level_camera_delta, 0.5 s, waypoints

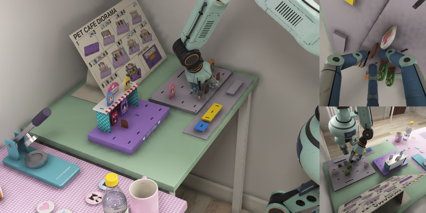R 134 943 1496, 30 82 49, -86 0 51, 24, tips 0 -20 146, 17 10 147, -17 10 147. Base. Camera 981, -2 57 82, 100 4 0

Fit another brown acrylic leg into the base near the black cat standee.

R501513502500500500494t500505500i495497500m504497500
